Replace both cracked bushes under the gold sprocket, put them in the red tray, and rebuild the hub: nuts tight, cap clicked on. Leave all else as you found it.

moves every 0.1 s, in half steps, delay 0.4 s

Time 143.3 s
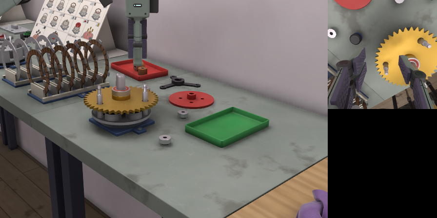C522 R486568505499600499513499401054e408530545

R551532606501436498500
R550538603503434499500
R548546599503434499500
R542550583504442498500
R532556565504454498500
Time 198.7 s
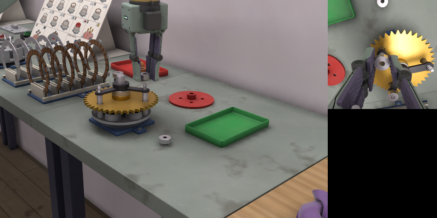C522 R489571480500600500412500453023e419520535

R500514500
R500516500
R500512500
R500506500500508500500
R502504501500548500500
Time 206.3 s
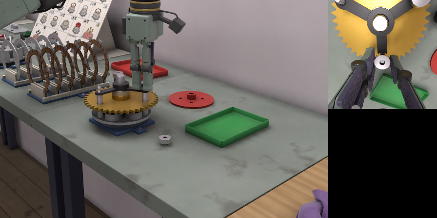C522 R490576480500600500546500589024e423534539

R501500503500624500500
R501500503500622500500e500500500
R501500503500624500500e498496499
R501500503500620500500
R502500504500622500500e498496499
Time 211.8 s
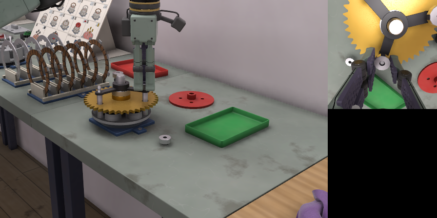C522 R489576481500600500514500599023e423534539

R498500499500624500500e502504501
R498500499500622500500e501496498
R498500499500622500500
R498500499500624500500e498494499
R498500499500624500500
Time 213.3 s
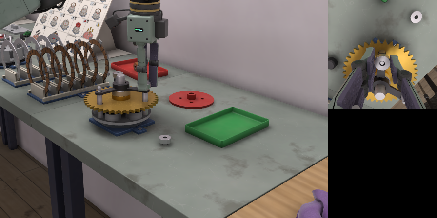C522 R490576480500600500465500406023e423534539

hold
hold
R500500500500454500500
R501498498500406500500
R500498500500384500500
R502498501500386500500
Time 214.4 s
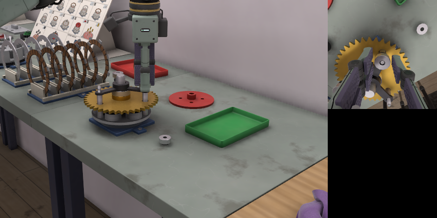C522 R489576480500600500507500400031e422531538

R500500500500386500500e499500502
R500500500501386498500e497498501
R500500500500384500500e501508503
R500498500500386500500
R500500500500384500500e502502501
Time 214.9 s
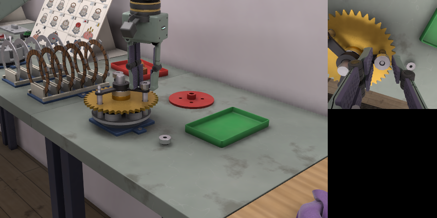C522 R490576480500600500590500457031e420525537

R500500500501384498500e499500502
R500502500500386500500e502510504
R500500500500386500500e498498499
R500500500500392500482e503510502
R500498500500434500500e505514503
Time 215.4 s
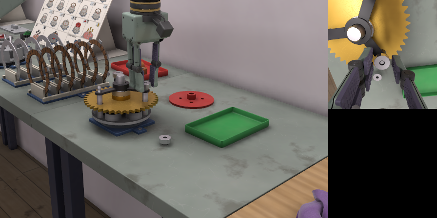C522 R490576480500600500575500566031e420525537

R500500500500472500500
hold
hold
hold
R500500500500510500500
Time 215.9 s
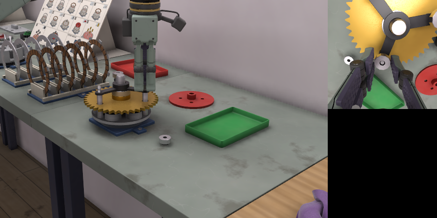C522 R490576481500600500494500600025e420527537

R500500500500548500500
R500500500500588500500
R500500500500610500500
R500500500500616500500
R500500500500614500500e506514502
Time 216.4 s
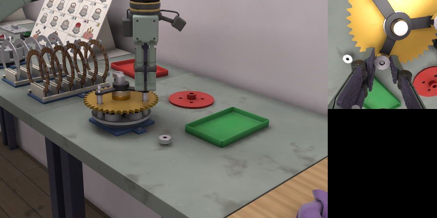C522 R490576481500600500492500600024e421527537

R500500500500614500500e502504501
R500500500500614500500e500500500
R500500500500616500500e498496499
R500500500500614500500
R500500500500616500500e500500500
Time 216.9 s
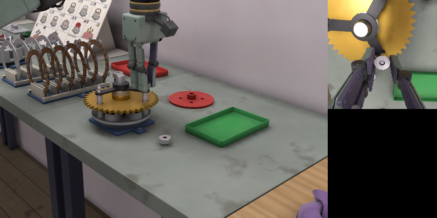C522 R490576480500600500577500564024e423534539

R500500500500616500500e500498500
R500500500500614500500e499502502
R500500500500614500500e498496499
R500500500500616500500
R500500500500616500500e500498500
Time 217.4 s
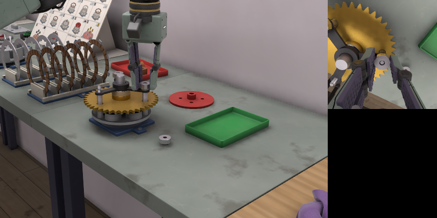C522 R490576480500600500593500464024e423534539

R500500500500614500500e501496498
R500500500500614500500
R500500500500610500500
R500500500500568500500
R500500500501528498500
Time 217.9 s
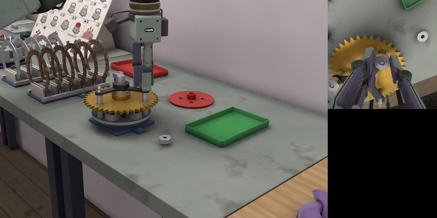C522 R489576480500600500525500403024e423534539

hold
hold
R500500500500502500512
hold
hold
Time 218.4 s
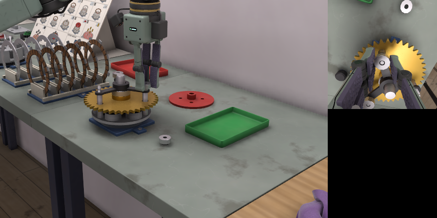C522 R489576480500600500447500415024e424538539

hold
R500498500
R500478500
R502460497500492500503
R508458484500456500500
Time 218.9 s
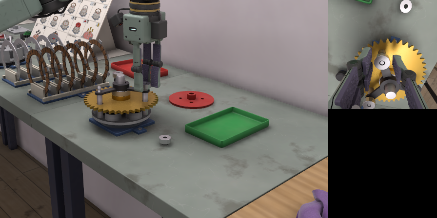C522 R489576480500600500446500416033e424538539

R516468472502414501500
R521486459502392501500
R526500452500386500500e519452462
R527514451498384499500
R526522452499384497500e523478467
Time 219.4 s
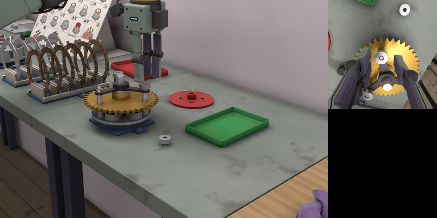C522 R490570479500600500457500410039e425533537

R522530457500384500500e531504474
R520538461500384500500e530514479
R516544467500382500500e527526487
R513546475501382498500e518516490
R508544484499384497500e512514496
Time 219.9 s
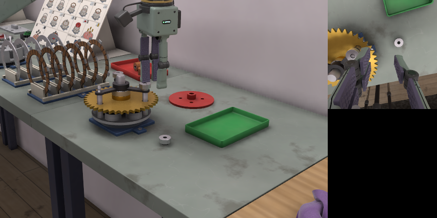C522 R496570468500600500546500411039e431523528

R505542492499386497500e509518501
R502538494498386499500e503510502
R502534497500394500500e501498498
R501526498500434500500e498496499
R500522500500478500500
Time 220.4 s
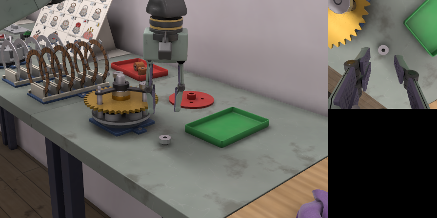C522 R501582459500600501600500508039e437527523

R499512502
hold
R500500500
hold
R500504500
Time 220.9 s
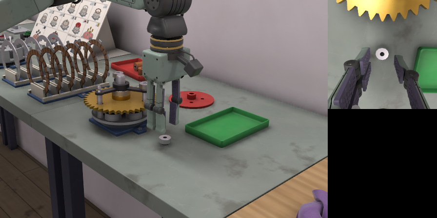C522 R501590458500600500571500571039e438528523

R500514500
R501528498
R501536498
R501536498500500500476
R500524500
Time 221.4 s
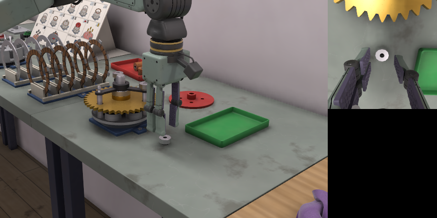C522 R501591459500600500570500571039e438529523

hold
hold
hold
hold
hold
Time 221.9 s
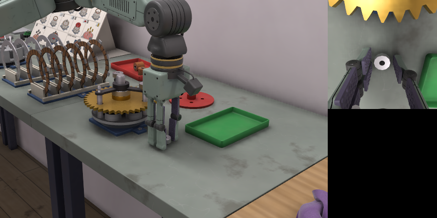C522 R501599458500600501570500571035e439532524

hold
R500498500
R500488500
R500476500500494500500
R496458502500472500500
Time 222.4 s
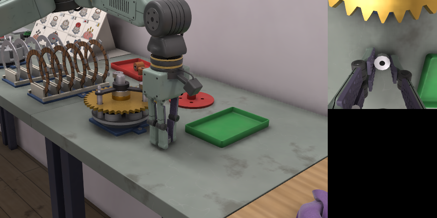C522 R501599458500600500570500571023e439532524

R491444504500446500500e490488505
R480432509500416500500e488496511
R470428514500394500500e477488518
R458432521500386500500e464476522
R447438523500384500500e458474525
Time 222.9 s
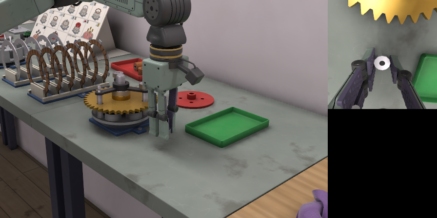C522 R500592459500600500560500580023e438529524

R440448528499382502500e455486533
R436458530499382502500e448482533
R432468532501382503500e444488536
R429474533501384503500e437482531
R430482531499384502500e441496533
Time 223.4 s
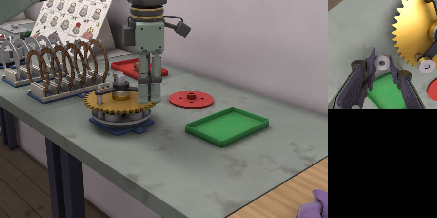C522 R492576463501600500479500598023e431525529

R436490530499388502500e437490529
R446502525499402502500e438478520
R459512519501426503500e446474511
R477520509499460502500
R493522503500486500500
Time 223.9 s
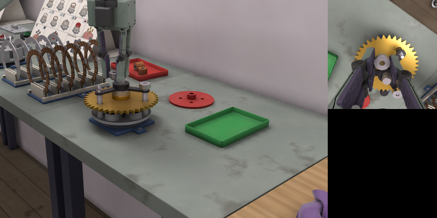C522 R472567472501600500402501518023e415522538

R500514500500498500500
hold
hold
hold
R501502503
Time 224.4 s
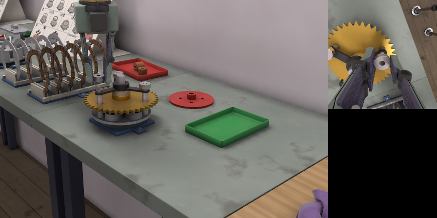C522 R465571475500600500404500474023e404518541

R500506504
R499510502
R500512500
R500514500
R500516500
R500512500
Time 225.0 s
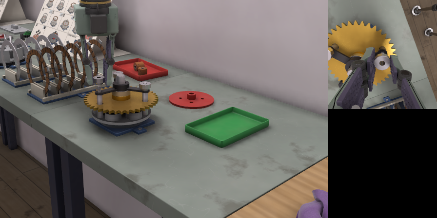C522 R465572476500600500404500474023e404519542

R500506500500508500500
R502502501502548501500
R502502501501592498500e525550513
R502502501500616500500
R502502501500620500500
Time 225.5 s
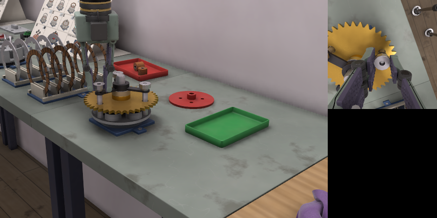C522 R465576475500600500403500474023e404520542

R502502501500620500500e515534507
R502502501500620500500e510522504
R502502501500620500500e502504501
R502502501500620500500e502504501
R502502501500620500500e500502500
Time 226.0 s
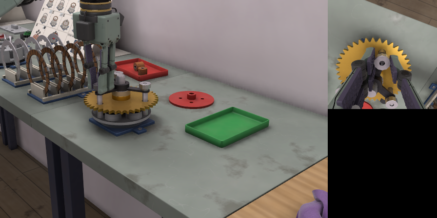C522 R465576475500600500419500558023e410531545

R502502501500622500500e500500500
R502502501500620500500e502504501
R500502500500620500500e500500500
R500502500500622500500e496494500
R500502500500620500500e498496499
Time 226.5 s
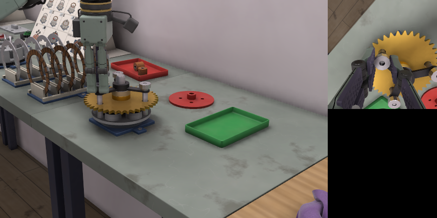C522 R465576475500600500504500600023e411533545

R500502500500618500500e498496499
R500502500500620500500e503506499
R500502500500622500500e500500500
R500502500500622500500e504502498
R500502500500620500500e500500500
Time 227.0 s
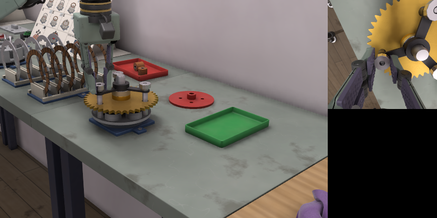C522 R465576475500600500591500542023e411533545

R500502500500620500500e500502500
R499502502500620500500e503506499
R499502502500622500500e500502500
R499502502500618500500e497492498
R499502502500618500500e498496499
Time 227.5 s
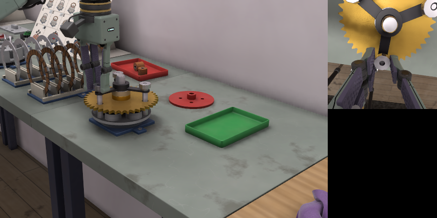C522 R465576475500600500571500430023e411533545

R499502502500622500500
R499502502500614500510
R499502502500572500507
R500502500500528500500
hold
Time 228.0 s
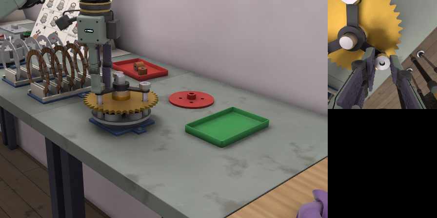C522 R465576475500600500470500405023e411533545

hold
hold
R502498501500450500500
R502496501500400500500e477448495
R500496500501380498500
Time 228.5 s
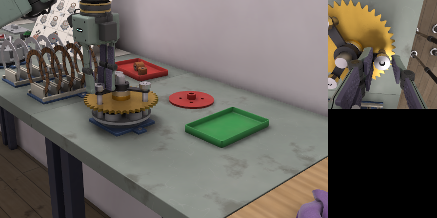C522 R465576475500600500433500426030e414540546

R500498500500380500500
R500500500500380500500
R500500500500376500500e485468493
R500498500500378500500e498498499
R500500500498378499500e499498497
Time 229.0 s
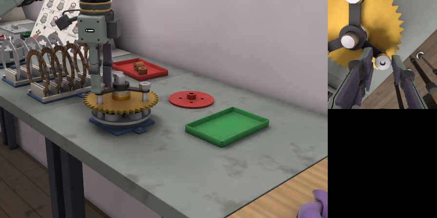C522 R465576475500600500494500400030e410531545

R500500500500380500500e498496499
R500500500500376500500e502502501
R500500500500376500500e500500500
R500500500500378500500e500500500
R500500500500380500500e503508502
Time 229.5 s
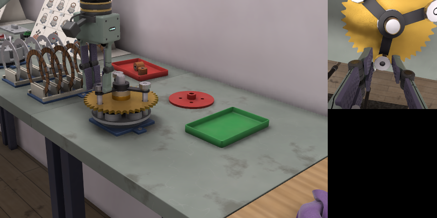C522 R465576475500600500581500442030e407524543

R500500500500378500500e498498499
R500500500500378500500e498496499
R500500500501376498500e500500500
R500500500501376498500e500500500
R500500500500378500500e500500500
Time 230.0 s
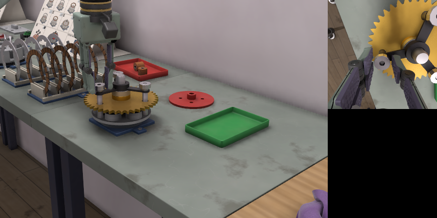C522 R465576475500600500582500558030e407525544

R500500500500376500500e503506502
R500500500500378500500e498496499
R500500500500378500500e498496499
R500500500500386500482e498498499
R500500500500426500500e500500500
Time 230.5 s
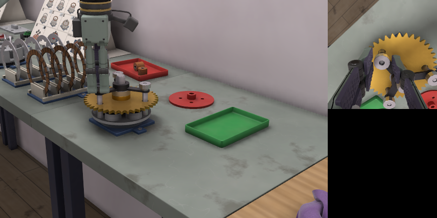C522 R465576475500600500483500598030e407524543

R500500500500474500500
hold
hold
R500500500500500500500
R500500500500508500500
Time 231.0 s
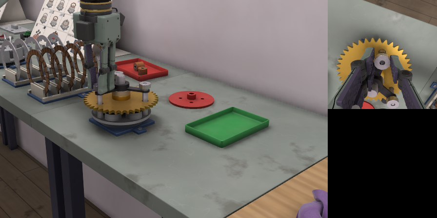C522 R465576475500600500413500550025e406524543

R500500500500550500500
R500500500500596500500e524550511
R500500500500616500500
R500500500500622500500e516532505
R500500500500622500500e502506501
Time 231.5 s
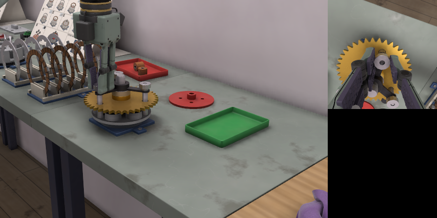C522 R465576475500600500416500555024e407524543

R500500500500620500500e500502500
R500500500500622500500e497498501
R499500502500622500500e502506501
R499500502500624500500e500502500
R499500502500622500500e496494500
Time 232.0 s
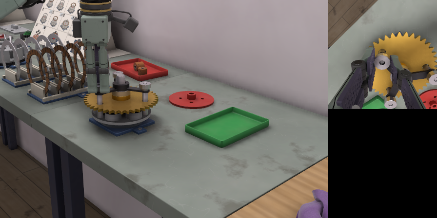C522 R465576475500600500508500600024e411533545

R499500502500620500500e500500500
R499500502502620501500e500498500
R499500502502622501500e503502499
R499500502502624501500e500500500
R501500503502622501500e499492497
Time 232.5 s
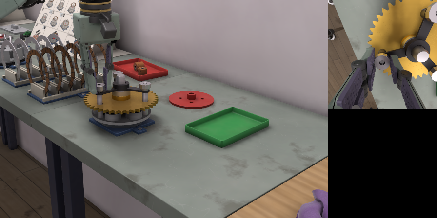C522 R465576475500600500589500546023e411533545

R501500503502620501500e500498500
R501500503500622500500e498496499
R501500503500624500500e503504499
R501500503500622500500e503502499
R502500501501622498500e501500498
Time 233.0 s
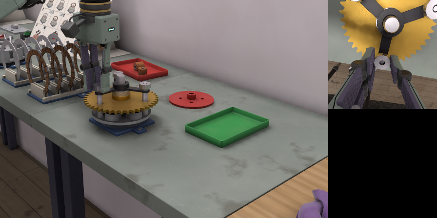C522 R465576475500600500573500432023e411533545

R502500501501624498500e503504499
R502500501500616500510
R502500501500574500507
R502500501501528498500
hold
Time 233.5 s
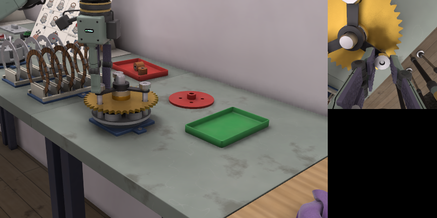C522 R465576475500600500471500404023e411534545

hold
hold
R498500499500450500500
R499500497500400500500
R500500500500378500500e472438492
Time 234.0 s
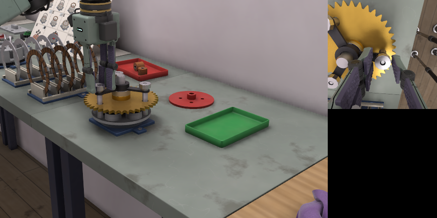C522 R465576475500600500432500426031e413538546

R500500500500378500500
R500500500498376499500e481464493
R500500500498376499500e492490497
R500500500498378499500e494498501
R500498500500380500500e498496499
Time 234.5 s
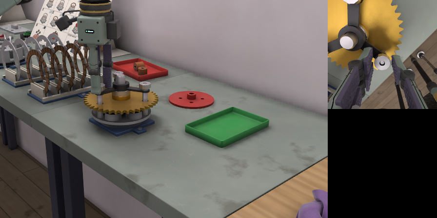C522 R465576475500600501494501400031e409530545

R500498500500378500500e498496499
R500500500500378500500e503502499
R500502500500378500500e503508502
R500500500500376500500e502504501
R500500500500378500500e500498500
